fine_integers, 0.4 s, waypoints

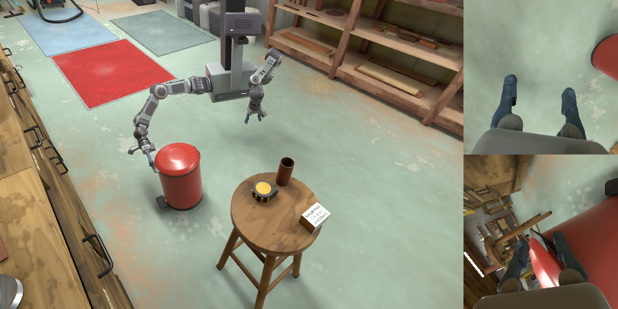R 440 -592 364, 87 13 -47, -47 -7 -88, 38. L 368 23 462, 0 0 -100, 0 -100 0, 72. Base. Camera 1425 -489 1381, -65 24 -72, 31 95 3
43961,-59161,36375,-16510,14287,-8475,3849,36786,2250,46190,-31404,-6,-1,7200,0,0,0

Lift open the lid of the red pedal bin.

45779,-58867,35875,-16527,14395,-8600,3849,36772,2249,46219,-31410,-9,14,7200,12,14,-2
